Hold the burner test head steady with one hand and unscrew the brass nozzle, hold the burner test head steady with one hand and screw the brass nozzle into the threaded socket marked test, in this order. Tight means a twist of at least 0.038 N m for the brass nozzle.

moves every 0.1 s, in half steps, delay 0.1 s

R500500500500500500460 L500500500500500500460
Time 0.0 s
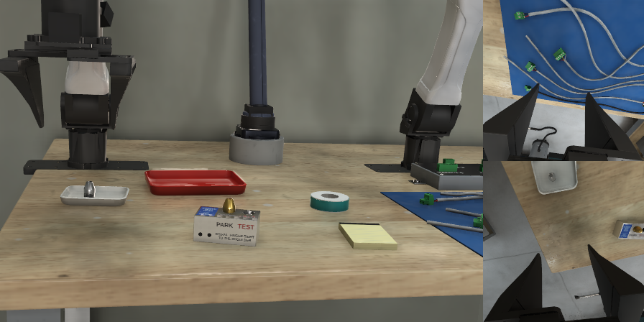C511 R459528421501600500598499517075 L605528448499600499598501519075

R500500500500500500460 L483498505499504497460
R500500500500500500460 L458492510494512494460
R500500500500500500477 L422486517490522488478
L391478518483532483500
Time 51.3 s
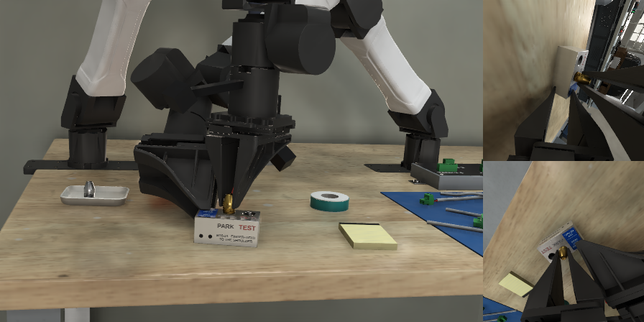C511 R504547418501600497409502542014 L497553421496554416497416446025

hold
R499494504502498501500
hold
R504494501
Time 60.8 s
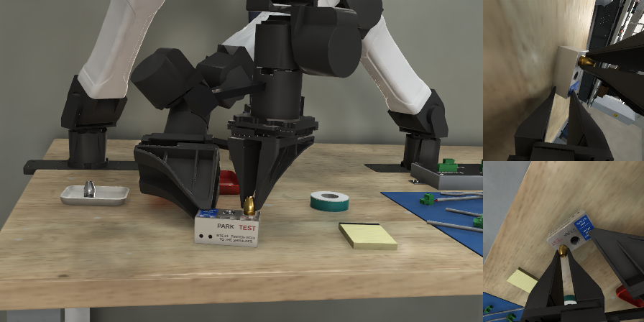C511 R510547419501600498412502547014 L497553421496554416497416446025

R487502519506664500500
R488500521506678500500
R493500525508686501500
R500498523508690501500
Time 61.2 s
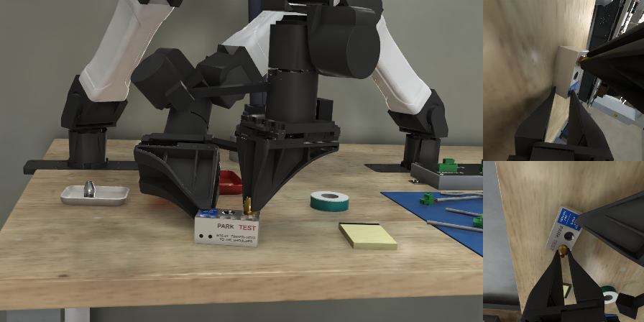C511 R510547418502600499446502584013 L497553421496554416497416446025

R505498521509690499500
R509498516510692497500
R514498509508692495500
R518498502508692490500
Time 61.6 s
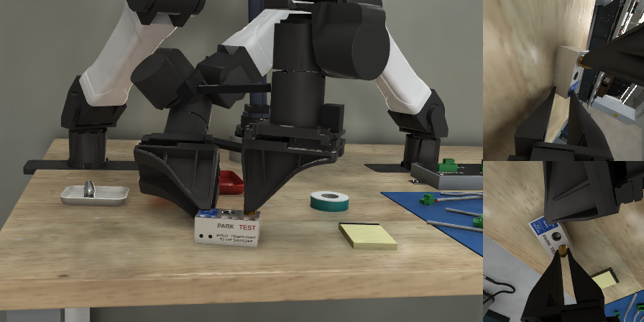C511 R510548418503600498536501593013 L497553421496554416497416446025

R523498495507692488500
R524498492505692487500
R526496488505694485500
R525496484505694485500
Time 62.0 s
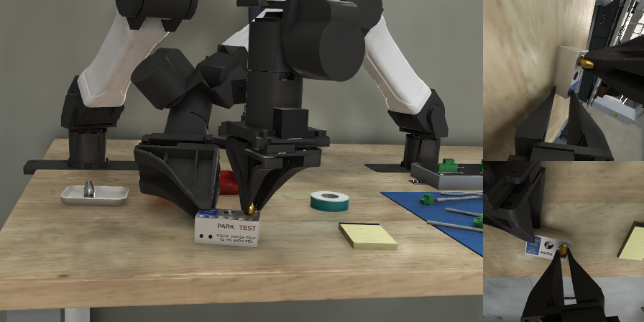C511 R510548418503600498590498543013 L497553421496554416497416446025

R524496481505696485500
R522494480505696485500
R520494480505692485500
R518496481505672487500
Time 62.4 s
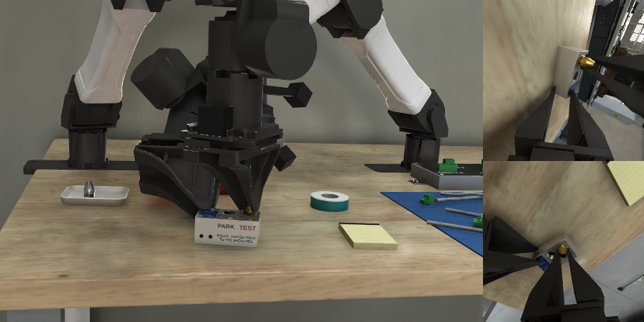C511 R509547418503600498591496459013 L497553421496554416497416446025

R514496486504646489500
R510496495503604491500
R506496502
R505496504499538496500
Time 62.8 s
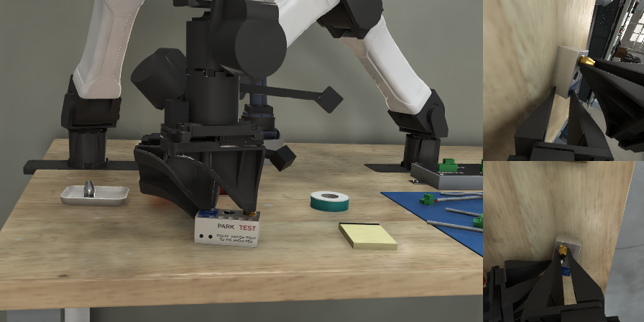C511 R509547419504600498532497405013 L497553421496554416497416446025

hold
hold
R504496501501504498518
R504492501501494498500
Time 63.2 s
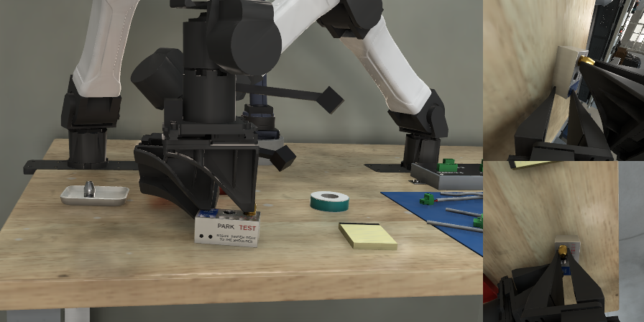C511 R509547419505600497517496402013 L497553421496554416497416446025

R501490509501454503500
R496488516500408506500
R491486520500362506500
R487486523501334504500
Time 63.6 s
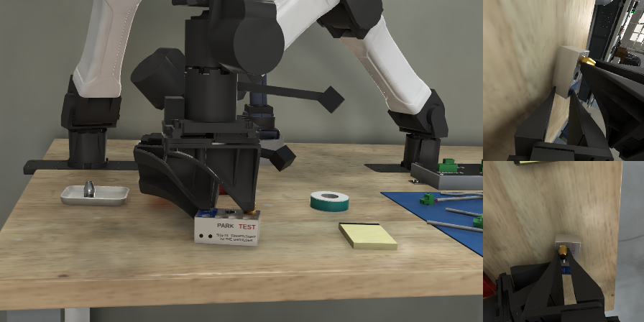C511 R509547419503600498528497404013 L497552421496554416497416446025

R479492522502316505500
R474500520503310510500
R474502512501306509500
R477502505501304509500
